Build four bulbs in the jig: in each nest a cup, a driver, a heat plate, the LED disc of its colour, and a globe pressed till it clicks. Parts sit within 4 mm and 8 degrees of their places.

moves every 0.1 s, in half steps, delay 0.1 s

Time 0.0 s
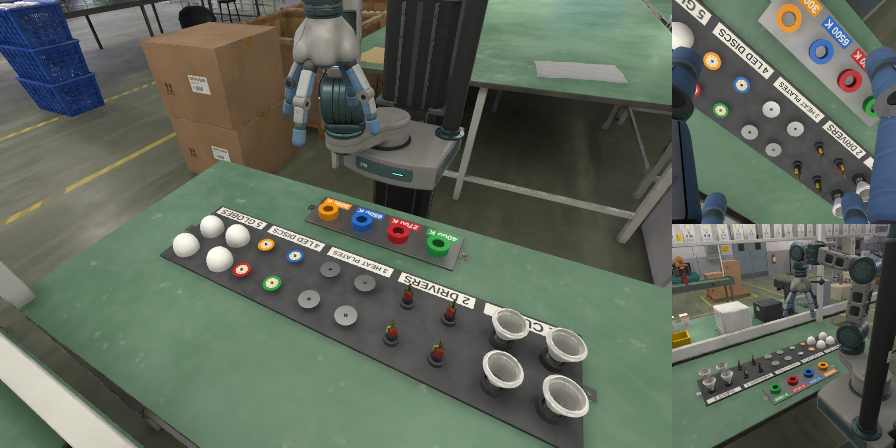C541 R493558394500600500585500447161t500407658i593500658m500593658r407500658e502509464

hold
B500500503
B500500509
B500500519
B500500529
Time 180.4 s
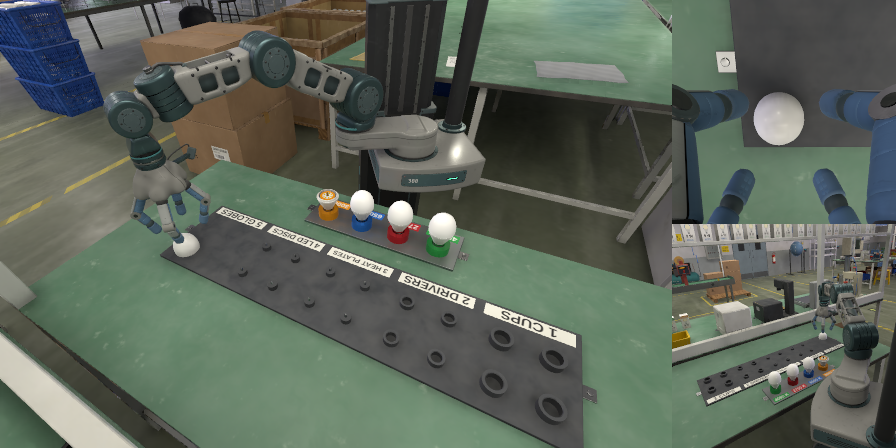C541 R401621394501600500528500404083t500449657i551500657m500551657r449500657e460545433

hold
hold
R500500500
R500504500t500504500i495500500m500495500r504500500
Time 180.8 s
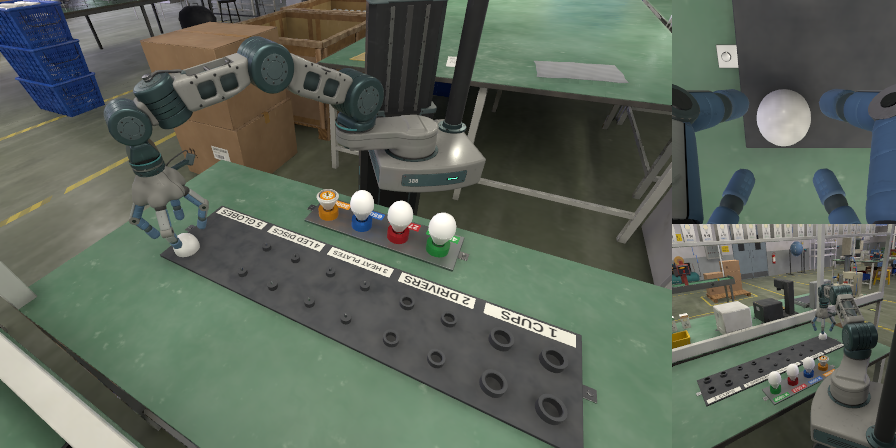C541 R400622393500600500528500404083t500449657i551500657m500551657r449500657e460546433

R500520500
R500536500t500504500
R500546500t500504500i495500500m500495500r504500500
R501544502t500504500i495500500m500495500r504500500
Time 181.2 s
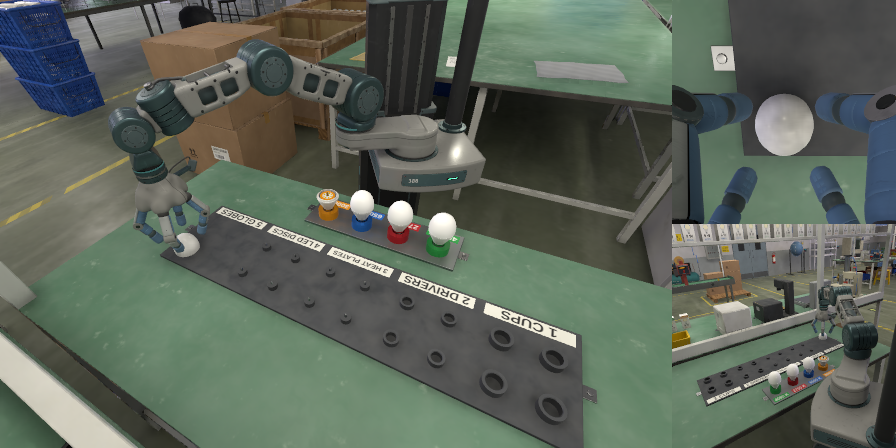C541 R400628393500600500528500404075t500453657i547500657m500547657r452500657e459547433

R501536502t500504500
R500526500t500504500i496500500m500495500r504500500
Rt500504500i496500500m500496500r504500500
R502504499t500504500i496500500m500496500
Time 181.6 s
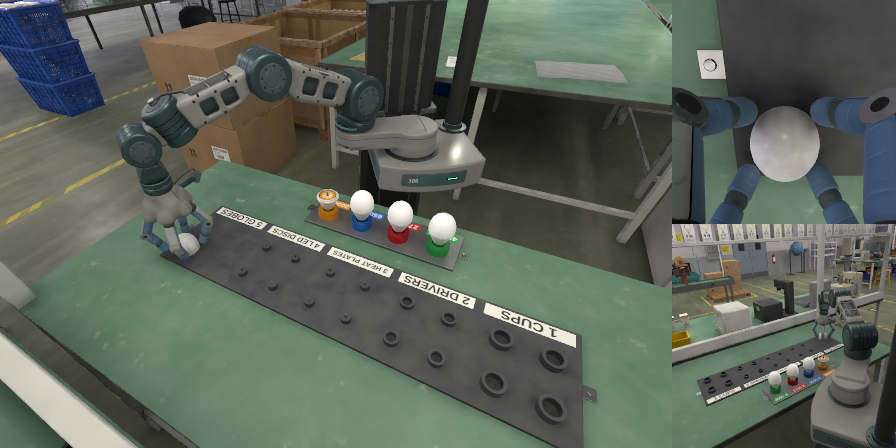C541 R400635393500600500528500404062t500459657i541500657m500540657r458500657e458550432

Rt500504500i496500500m500496500r504500500
R500500500t500504500i496500500m500496500
Rt500499500i496500500m500501500r504500500
Ri501500500m500501500r503500501
Rt500501500i499500500m500498500r500500501
Rt500507498i490500497m500489497r508500497
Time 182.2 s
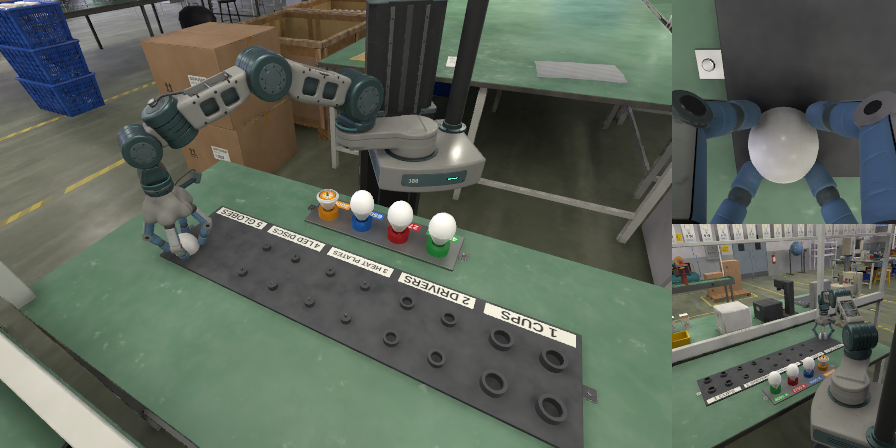C541 R400635393500600500528500404059t500461657i538500658m500539657r462500658e458550432

Rt500513497i481500494m500480494r517500494
Rt500516495i476500491m500476491r522500491
R500496500
R503484500t500514495r521500492
R510468503
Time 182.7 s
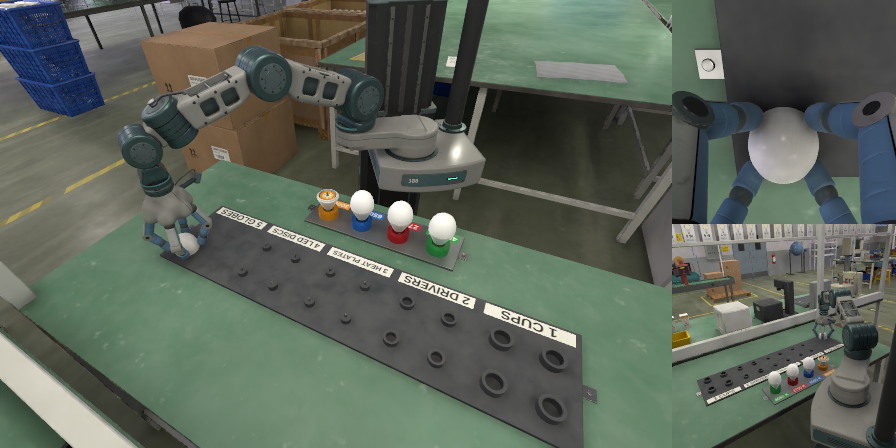C541 R400635393500600500528500404054t500464657i536500657m500536657r463500657e458550432

R533454511
R561450520e540440538
R584454528
R598460533
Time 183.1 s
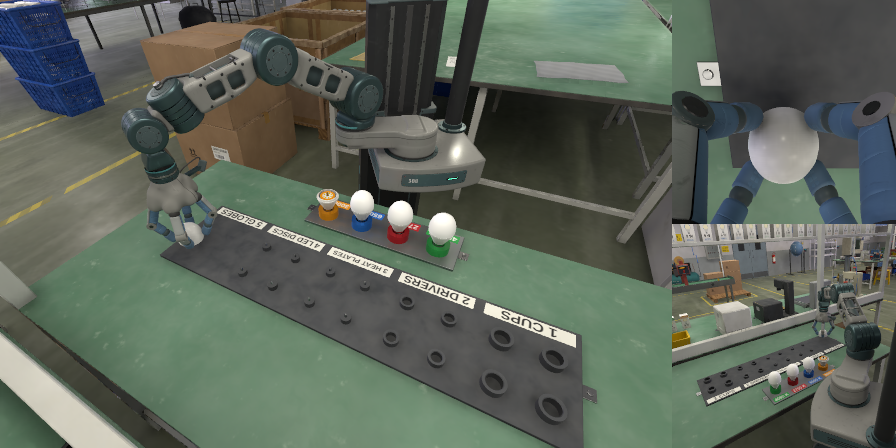C541 R409625396499600500528500404054t500464657i536500657m500536657r463500657e467537440

R603466534
R606470534
R607474536
R607476536
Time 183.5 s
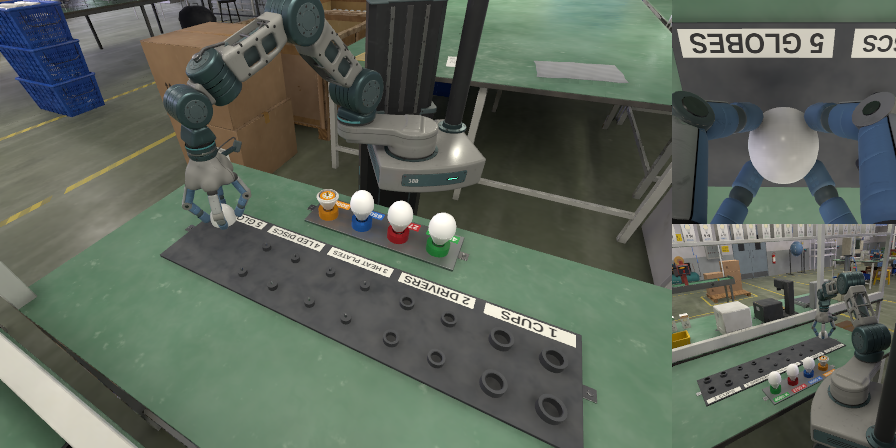C541 R428619403499600500528500404054t500464657i536500657m500536657r463500657e478526448

R606476534
R606476534
R607480536
R607482536
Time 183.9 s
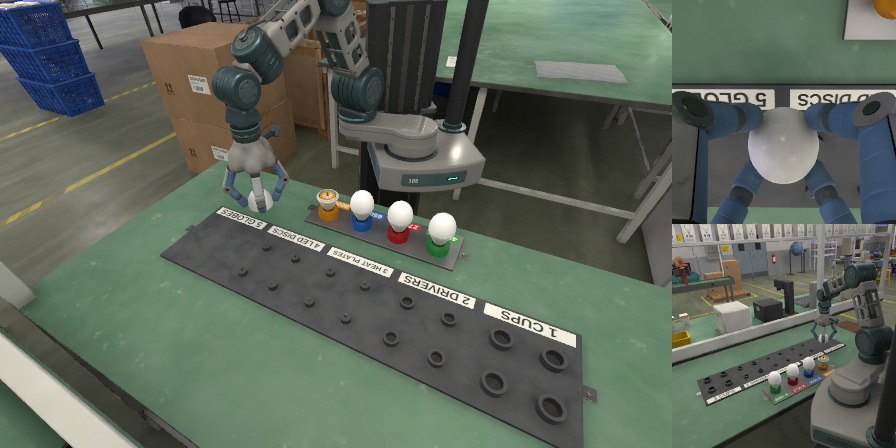C541 R454613411499600500528500404054t500464657i536500657m500536657r463500657e497513463

R609484535
R609490535
R603498534
R594508531
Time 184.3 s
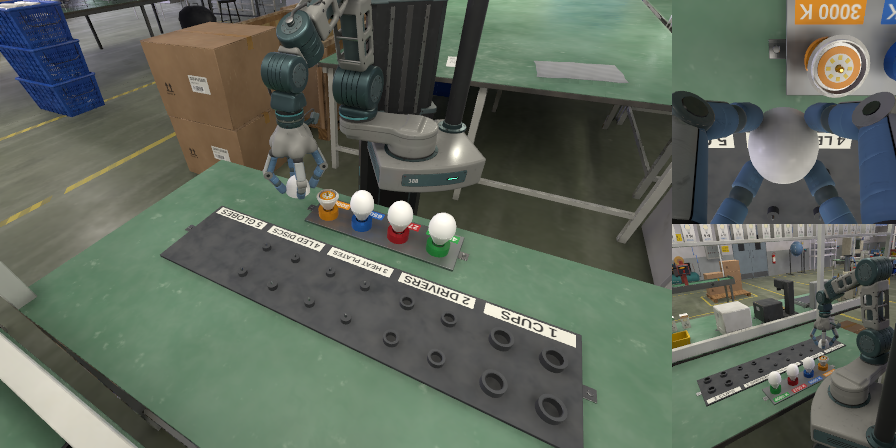C541 R474611418499600500528500404054t500464657i536500657m500536657r463500657e506510473

R567522521
R537530510
R515522504
hold
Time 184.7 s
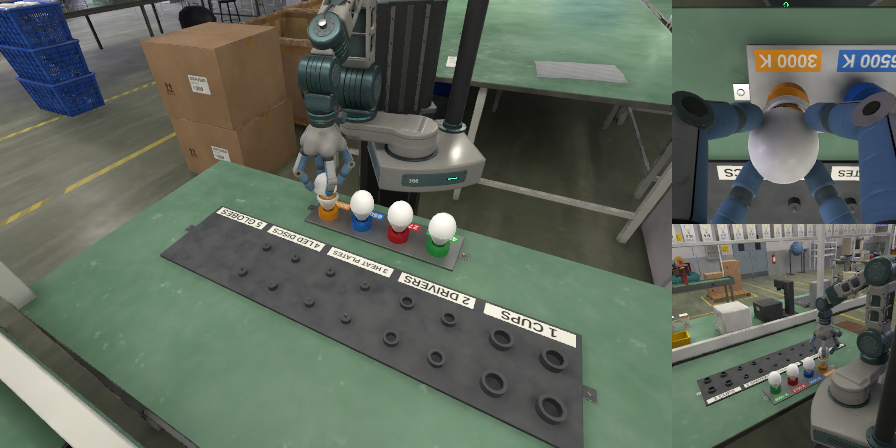C541 R488614423499600500528500404054t500464657i536500657m500536657r463500657e510509479

hold
hold
R499508498
R500518500
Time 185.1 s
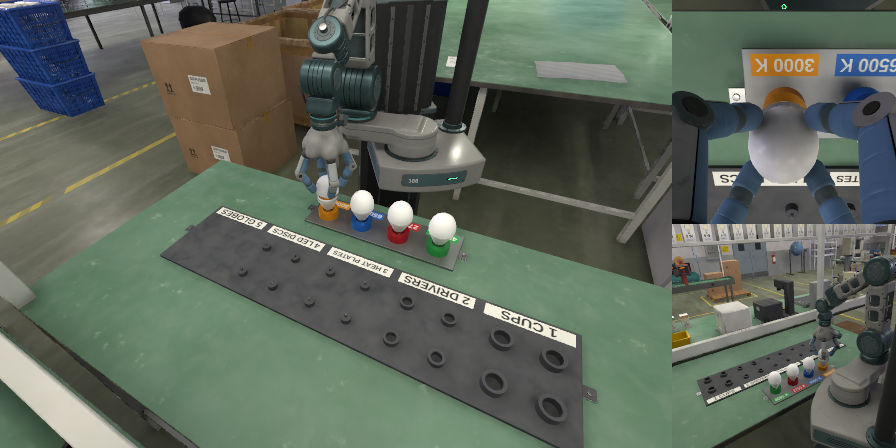C541 R489616423500600500528500404054t500464657i536500657m500536657r463500657e510509478

R502520499
R500516500
R500508500
hold
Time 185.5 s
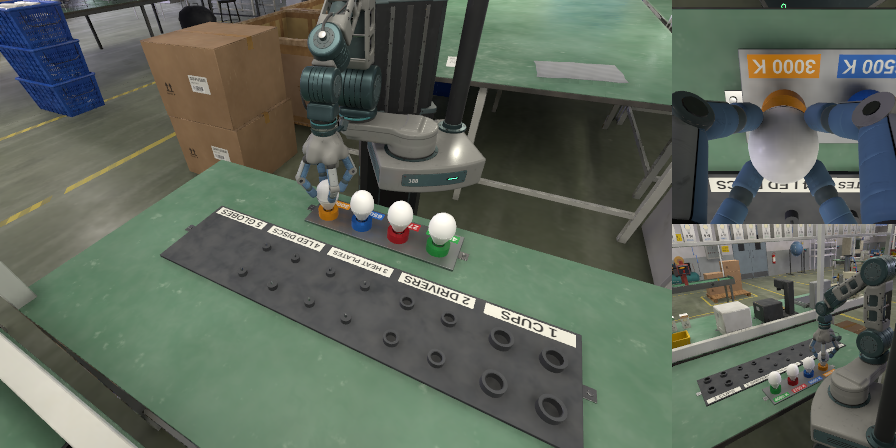C541 R489619423500600500528500404054t500464657i536500657m500536657r463500657e509509476

Rm499477491r520500493
hold
R500502500
R500508500
R500514500
R500520500e497506492
R500524500e495508486
